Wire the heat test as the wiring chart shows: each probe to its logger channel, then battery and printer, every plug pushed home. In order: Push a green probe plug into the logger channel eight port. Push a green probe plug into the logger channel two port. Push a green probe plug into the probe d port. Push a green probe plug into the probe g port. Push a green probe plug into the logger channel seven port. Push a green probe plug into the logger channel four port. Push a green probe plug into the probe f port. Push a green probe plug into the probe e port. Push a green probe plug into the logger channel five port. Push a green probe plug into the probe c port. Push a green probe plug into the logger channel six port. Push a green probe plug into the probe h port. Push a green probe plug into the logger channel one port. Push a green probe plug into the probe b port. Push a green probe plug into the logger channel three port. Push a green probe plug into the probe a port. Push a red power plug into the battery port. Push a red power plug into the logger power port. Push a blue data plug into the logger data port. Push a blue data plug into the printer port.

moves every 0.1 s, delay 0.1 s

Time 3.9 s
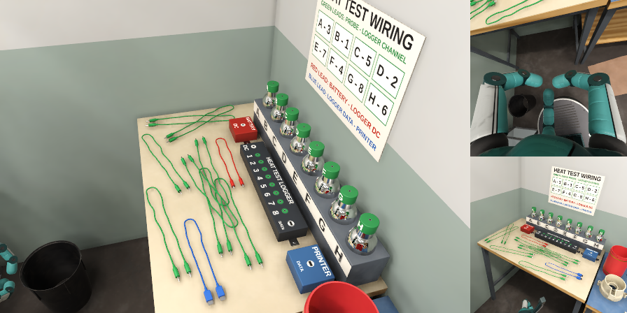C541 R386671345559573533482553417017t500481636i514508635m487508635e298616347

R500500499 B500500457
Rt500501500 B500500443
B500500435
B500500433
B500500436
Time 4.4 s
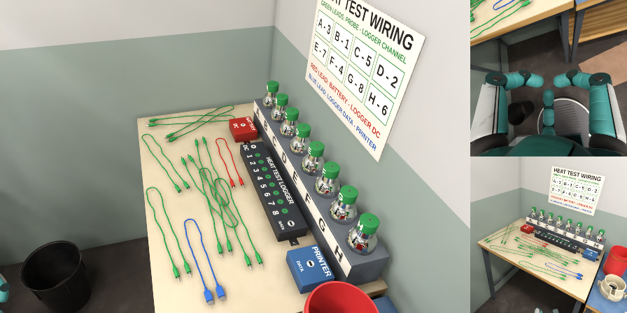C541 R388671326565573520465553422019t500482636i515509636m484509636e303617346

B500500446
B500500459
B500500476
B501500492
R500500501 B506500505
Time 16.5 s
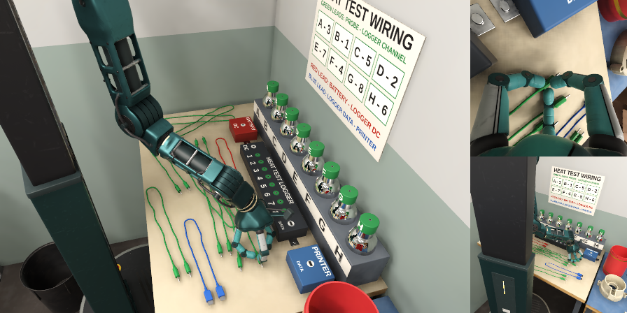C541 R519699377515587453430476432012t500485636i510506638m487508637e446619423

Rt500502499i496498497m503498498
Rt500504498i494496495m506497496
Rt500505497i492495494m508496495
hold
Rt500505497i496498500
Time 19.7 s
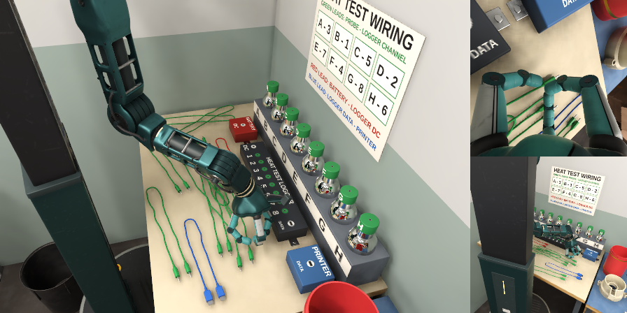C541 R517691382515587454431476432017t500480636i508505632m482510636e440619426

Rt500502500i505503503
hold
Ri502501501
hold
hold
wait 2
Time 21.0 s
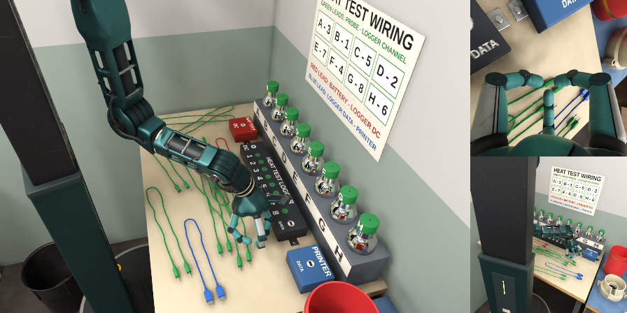C541 R517691382515587454431476432020t500482636i516509636m484509637e439625427

Re498517501
Re499519501
Re499520501
Re500520500
Re500520500
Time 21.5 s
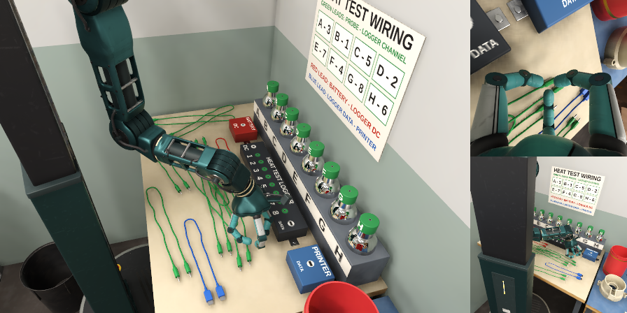C541 R517691382515587454431476432020t500482636i516509636m484509637e438635427

Re501520500
Re501520499
Re502520499
Re503520498
Re503520498
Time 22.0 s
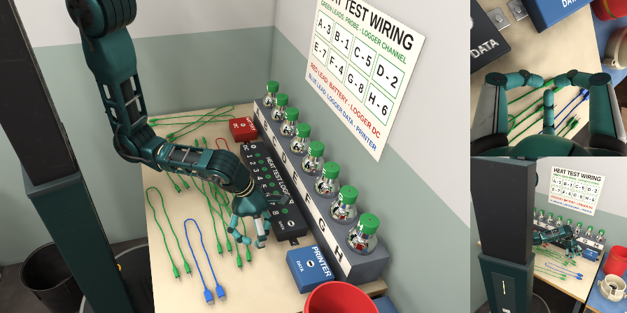C541 R517691382515587454431476432020t500482636i516509636m484509637e439646427

Re504520498
Re504520498
Re505520497
Re506520497
Re506520497
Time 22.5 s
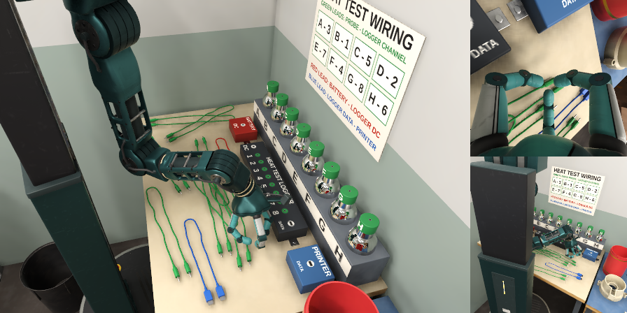C541 R517691382515587454431476432020t500482636i516509636m484509637e441656426

R500500500e507520496
R500501500e506517497
Re505512497
Re504508498
hold
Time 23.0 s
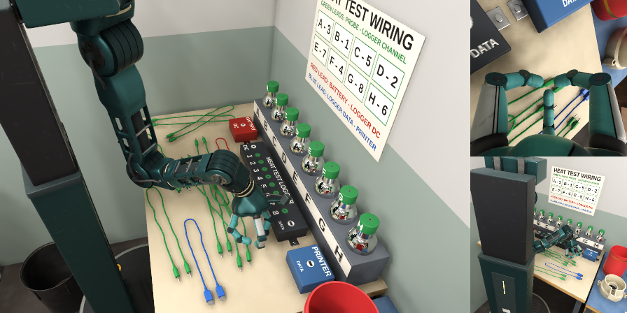C541 R517691382515587454431476432020t500482636i516509636m484509637e444664424

Re502504499
hold
hold
hold
hold
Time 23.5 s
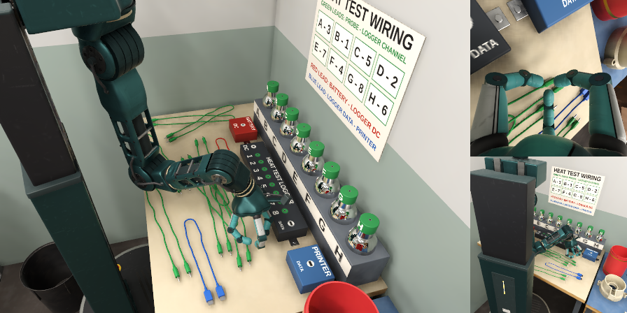C541 R517691382515587454431476432020t500482636i516509636m484509637e444665424

R499489501499502500500
R498479504497504500500
R495480510494508499500
R490488515491512497500
R488501514489514497500
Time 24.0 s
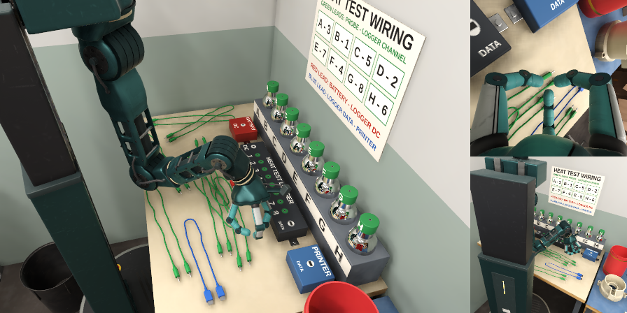C541 R515683385511583445423472443020t500482636i516509636m484509637e442666426

R491512508489513498500
R495519501492508500500
R498521496
R499514496499500500500
hold
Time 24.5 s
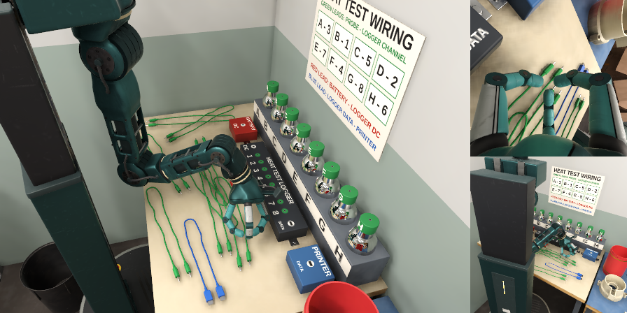C541 R512691386504576435416467457020t500482636i516509636m484509637e435666428

hold
hold
R504500490504499488500
R508500481508497475500
R509500477509497469500
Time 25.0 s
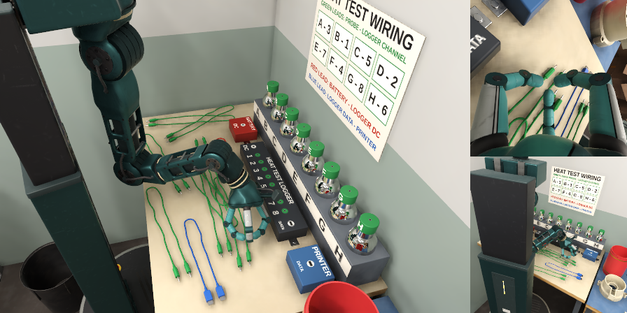C541 R514691382519578440413485453020t500482636i516509636m484509637e429665431

R508499479508498470500
R504502486504499481500
R502506494
R501508499500500498500
R499507500500500499500
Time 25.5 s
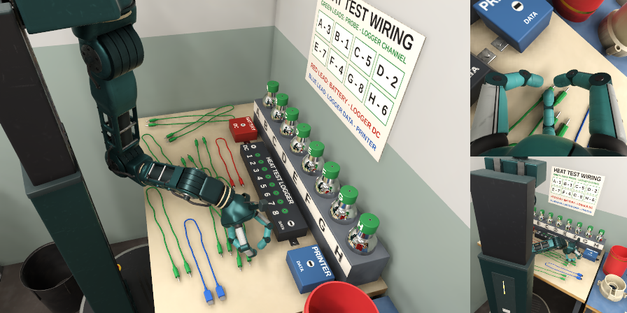C541 R517693376542573446414514452020t500482636i516509636m484509637e425665436

R495505501
R491503502
R489502503
R490503503500500502500
R494506504499500509500
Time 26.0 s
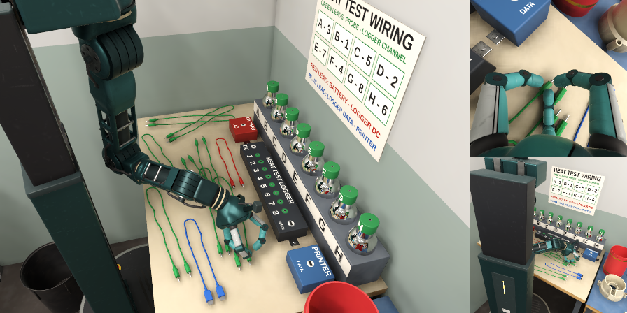C541 R513694377541574446413513452019t500482636i516509636m485509636e422664439

R499508503499500516500
R502508503498500520500
R502506502498500521500m498501500
R502506503499500521500
R501506502499500520500
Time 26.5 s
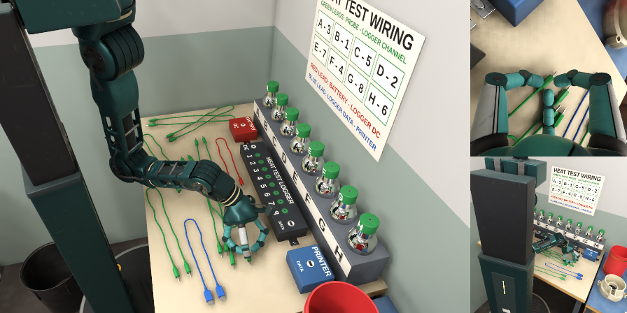C541 R512698379511582444416478451019t500482636i516509636m485509636e432666430

R501505502499500512500m498501501
R500504501m497501501
R500503500
hold
Rt500500501m497502502
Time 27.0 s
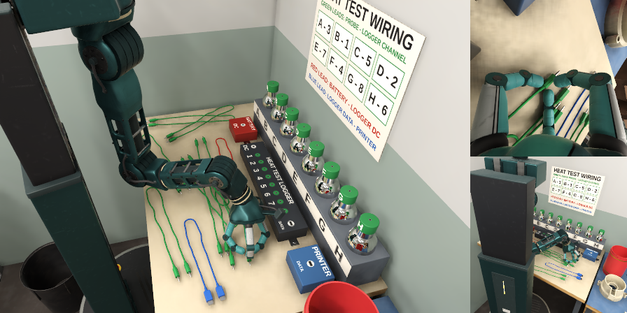C541 R512699379505582443417471451019t500482636i516509636m485509635e437666428

hold
Rt500502501i498499501m500500502
Rt500505500i496498500m503498501
hold
R500503500t500505500i495497500m504498501
Rt500504500i496498500m504498500
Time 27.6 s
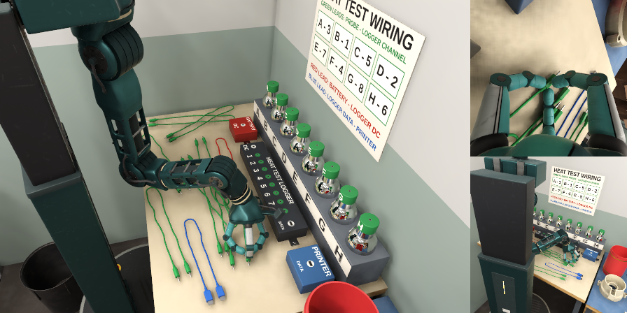C541 R512699379504582443418471451011t500487637i512507636m487508636e437666428

Rt500499500i496498500m499500500
Rt500501499i499499499m501499499
Rt500503498i496498498m504498498
Rt500504498i496497497m506497497
Rt500504498
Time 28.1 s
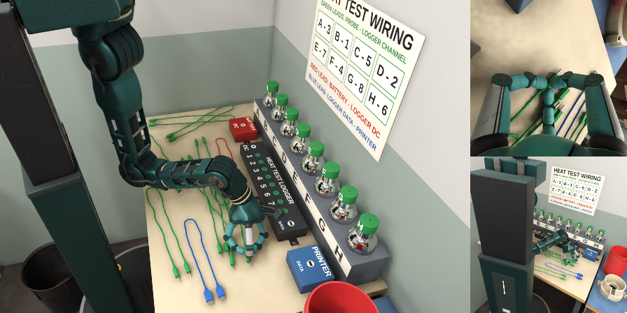C541 R512699379505582443417471452007t500488636i508505635m488507637e437666428

Ri496498497m506496496
Rt500504497i496498498
Rt500505497i496498498m507496495
Ri496498498m508496495
R501500499t500506496i496498498m508495494
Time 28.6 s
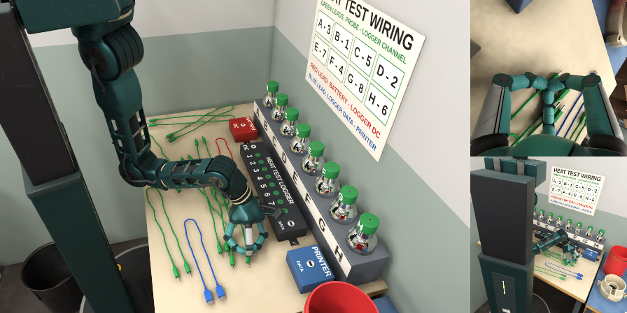C541 R512699379504582443417471451002t500490636i505503633m490506635e437666428

R501496499t500506496i495497497m508495495
R501493499t500507496m509495494
R500490499t500507495i494497496
R500488500t500508494i493496495m510494492
R500487500t500509494m511494492
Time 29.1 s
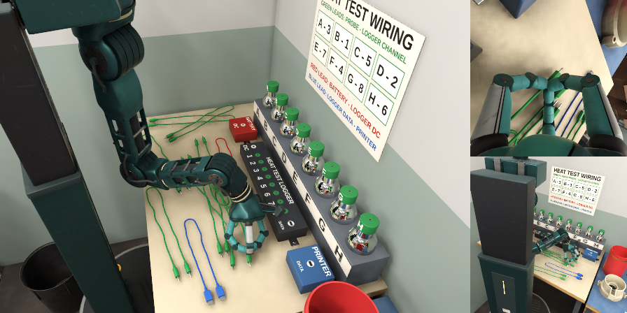C541 R512695379505582443417472452002t500490636i505503633m490506636e438666428

R500485500i492495494m512493491
R500485500t500510493m512493490
R501490500t500511493i491495493m513493490
Rt500511492i490494492m514492489
Rt500512491i489494491m514492488
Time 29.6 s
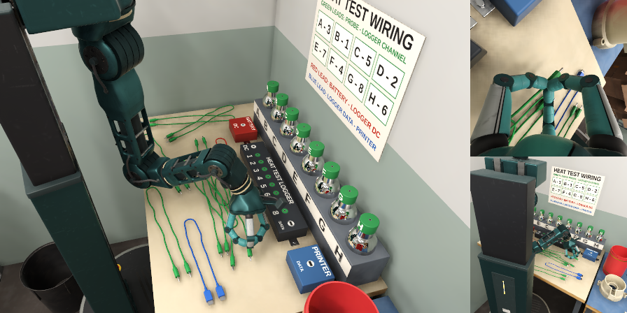C541 R512690379505582443417472452001t500490637i505503634m491505637e440666427

Ri488493490m515491487
R500499500501501500500t500513490m516491486
R500489500504503500500i487493489
R501479501509505498500t500514489m517490484
R503479503517508495500i486492488
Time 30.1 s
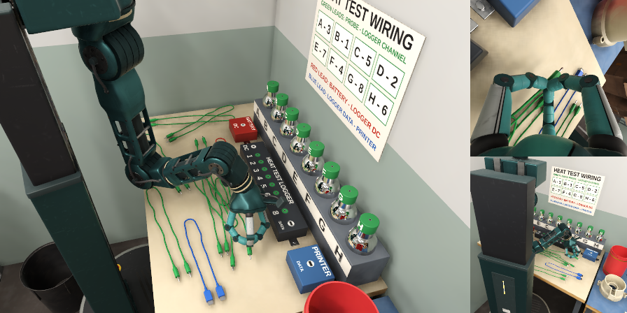C541 R512685379504586448415476453001t500490637i505503634m491505637e444665425

R504483506523510493500t500515488i486492487m518490483
R506482512526511490500i485491487m519489483
R507480519527512489500t500516488i485491486m519489482
R510482524527512487500
R512486525527512486500t500517486i483490484m521488480
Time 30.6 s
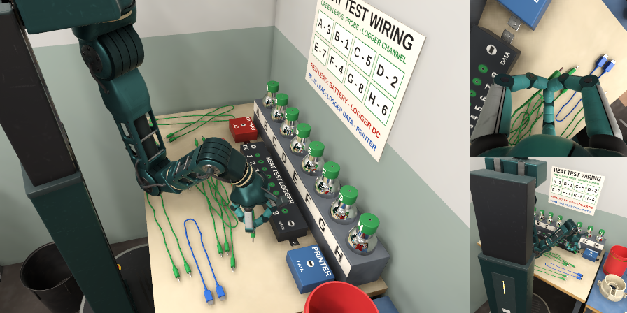C541 R516676388515598491406512469001t500490637i505503634m491505637e451664418

R513490522529511487500i483490483m521488479
R513492518530510489500t500518485i482490482m522487478
R513493516532509491500i482489482
R513493516533508492500t500517486i483490484m520488480
R517495517532507493500
